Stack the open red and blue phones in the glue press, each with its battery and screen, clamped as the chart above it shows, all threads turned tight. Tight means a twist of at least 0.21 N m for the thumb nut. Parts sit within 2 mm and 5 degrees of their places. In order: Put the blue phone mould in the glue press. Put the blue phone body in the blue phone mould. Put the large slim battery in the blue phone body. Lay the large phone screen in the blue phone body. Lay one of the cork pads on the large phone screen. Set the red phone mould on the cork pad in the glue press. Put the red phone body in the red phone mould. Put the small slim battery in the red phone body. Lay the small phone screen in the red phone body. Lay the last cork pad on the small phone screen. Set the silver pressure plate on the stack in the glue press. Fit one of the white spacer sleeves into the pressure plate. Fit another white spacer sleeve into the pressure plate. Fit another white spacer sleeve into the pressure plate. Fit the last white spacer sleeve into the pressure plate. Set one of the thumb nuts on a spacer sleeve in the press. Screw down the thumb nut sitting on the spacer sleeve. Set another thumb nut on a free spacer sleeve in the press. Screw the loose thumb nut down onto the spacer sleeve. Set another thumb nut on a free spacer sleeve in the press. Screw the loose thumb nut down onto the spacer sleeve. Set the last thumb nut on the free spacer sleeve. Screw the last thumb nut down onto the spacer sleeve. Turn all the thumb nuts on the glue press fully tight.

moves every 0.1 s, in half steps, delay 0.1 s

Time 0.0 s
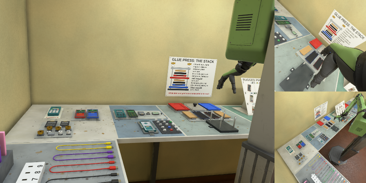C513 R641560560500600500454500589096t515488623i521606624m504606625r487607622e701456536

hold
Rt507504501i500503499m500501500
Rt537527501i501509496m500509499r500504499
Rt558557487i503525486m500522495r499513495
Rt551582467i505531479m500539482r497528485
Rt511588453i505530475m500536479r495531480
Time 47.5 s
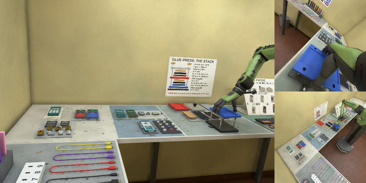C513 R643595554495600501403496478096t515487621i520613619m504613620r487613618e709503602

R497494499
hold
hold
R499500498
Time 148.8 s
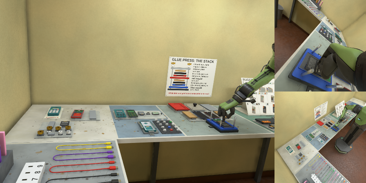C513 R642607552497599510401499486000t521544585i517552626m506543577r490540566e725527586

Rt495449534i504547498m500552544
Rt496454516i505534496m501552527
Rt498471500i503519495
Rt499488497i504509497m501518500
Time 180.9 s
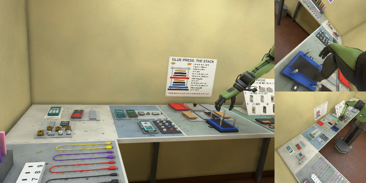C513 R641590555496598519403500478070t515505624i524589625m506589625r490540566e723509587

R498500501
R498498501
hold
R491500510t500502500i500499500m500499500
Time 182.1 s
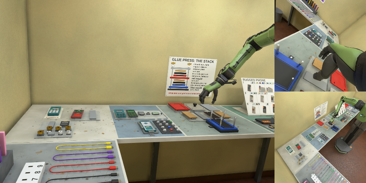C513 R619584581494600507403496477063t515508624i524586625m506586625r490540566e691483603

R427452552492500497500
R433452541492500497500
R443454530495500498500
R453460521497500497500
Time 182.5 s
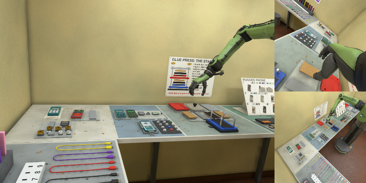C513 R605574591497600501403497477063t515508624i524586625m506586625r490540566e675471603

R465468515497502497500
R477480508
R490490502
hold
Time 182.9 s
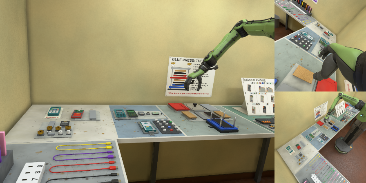C513 R599570593499600500402499478063t515508624i524586625m506586625r490540566e669466602

R500500500
hold
hold
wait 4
R496496502500496500500
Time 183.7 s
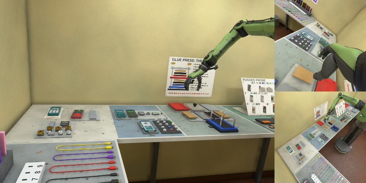C513 R599570593498600500402498478063t515508624i524586625m506586625r490540566e670466602

R494494501500492500500
hold
R498498501
hold
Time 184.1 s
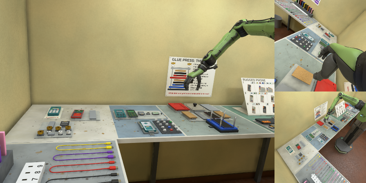C513 R598569593498600500403498475063t515508624i524586625m506586625r490540566e669466601

hold
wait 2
R501502497
R502510499e500510500
R500522500e500522500
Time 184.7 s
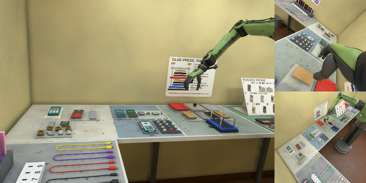C513 R599570593498600500403498475063t515508624i524586625m506586625r490540566e669466601

R498536501e497536499
R497546499e497542499
R498554501e498546501
R500558500e500546500
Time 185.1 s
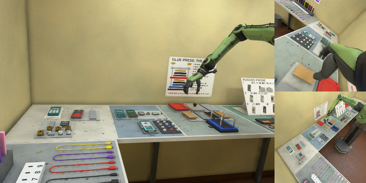C513 R599579593499600500403499475063t515508624i524586625m506586625r490540566e669475601

R497554499e500546500
R496552500e500544500
R496550500e500544500
R496550500e500544500
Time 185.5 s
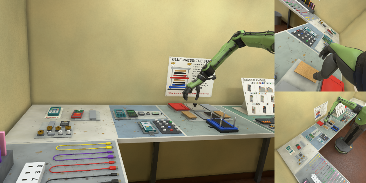C513 R599589593499600500403499475063t515508624i524586625m506586625r490540566e669485601

R496552500e500544500
R496550500e500544500
R495550498e500544500
R496550500e500544500
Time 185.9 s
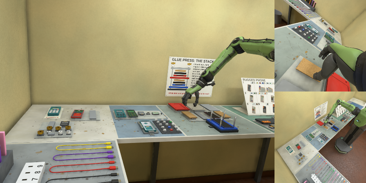C513 R599599593499600500403499475063t515508624i524586625m506586625r490540566e669495601

R496552500e500544500
R496552500e500544500
R496550500e500544500
R496544500e500544500
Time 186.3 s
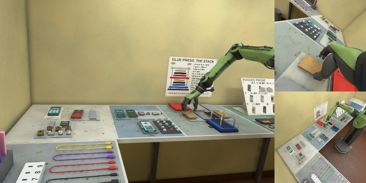C513 R599609593499600500403499475063t515508624i524586625m506586625r490540566e669505601

R496532500e500538500
R497518499e500520500
hold
hold
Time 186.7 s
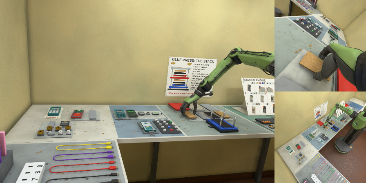C513 R598614593498600500403498475063t515508624i524586625m506586625r490540566e669510601

R504500498
R504502498t500504500i500496500m500496500
Rt500505500i500495500m500495500
Rt500505500i500495500m500495500
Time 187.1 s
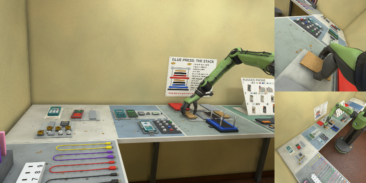C513 R599614593498600500403498475058t515511624i524583625m506583625r490540566e669511601

Rt500504500i500495500m500495500
Ri500499500m500499500
Rt500508500i500498500m500498499r500500497
hold
Ri500496500m500496499r500500497
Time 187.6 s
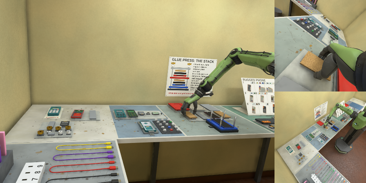C513 R599614593498600500403498475055t515512625i524582625m506582625r490540564e669511601

Rr500500497
hold
Rr500500497
hold
R502494499t501507499r500501497
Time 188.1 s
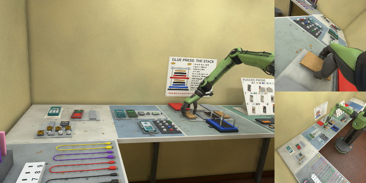C513 R599614593498600500403498475055t515512625i524581625m506582625r490540560e669510601

R502484499e500484500
R502470499e500470500
R499458498e500460500
R499448498e500454500
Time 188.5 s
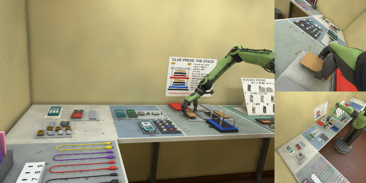C513 R599608593498600500403498475055t515512624i524581626m506582625r490541558e669505601

R502440499e500454500
R503442501e500454500
R504448500502500499500e500454500
R506448499e500454500
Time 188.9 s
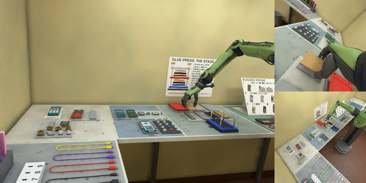C513 R598597593498600499403498474055t515512624i524581626m506582625r490541558e669495601

R505448498e500456500
R505450498e500456500
R506448499e500456500
R506446499e500456500
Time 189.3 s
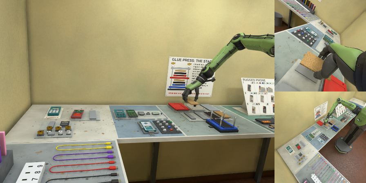C513 R598587593498600499403498474055t515512624i524581626m506582625r490541558e669485601

R504446500e500454500
R506446499e500454500
R506448499e500454500
R506450499e500456500
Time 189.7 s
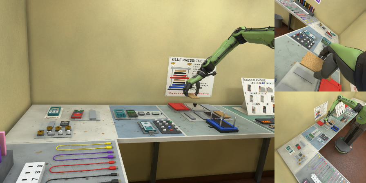C513 R598577593498600499404498474055t515512624i524581626m506582625r490541558e669475601

R506456499e500456500
R504464498e500460500
R504478498e500476500
hold
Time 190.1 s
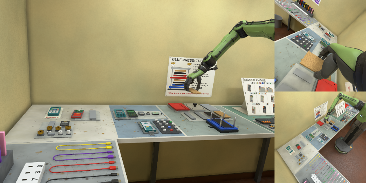C513 R599570593498600500403498474055t515512624i524581626m506582625r490541558e669467601

hold
hold
hold
hold
R518516487
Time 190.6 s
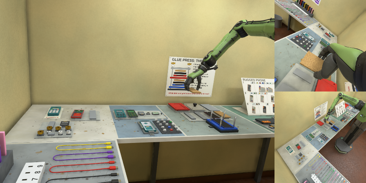C513 R599570593498600500403498474055t515512624i524581626m506582625r490541558e669467601

R541534475497500499500
R561548464
R569550458
R574550450498502501500
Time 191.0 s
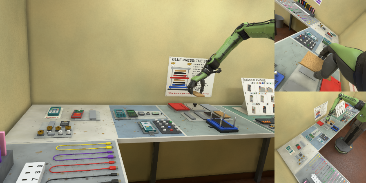C513 R608578587499600499403498475055t515512624i524581626m506582625r490541558e678474603

R573544443
R573538437499502498500
R572532435499502498500
R568526432497502499500
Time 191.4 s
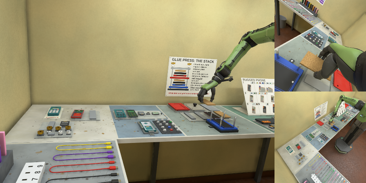C513 R624587575499600498403498476055t515512624i524581626m506582625r490541558e693485603

R563518435
R555510441
R545506449499502498500
R534502459
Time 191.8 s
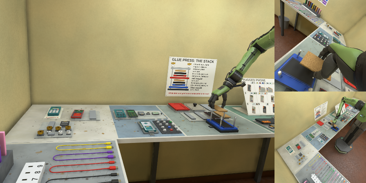C513 R636590562499600497403498477055t515512624i524581626m506582625r490541558e707494599

R523500468
R512500482
hold
hold
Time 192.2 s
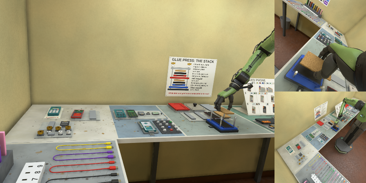C513 R641591556499600497403499478055t515512624i524581626m506582625r490541558e710496598

R500500500
hold
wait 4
R500504500
R500516500e504518498
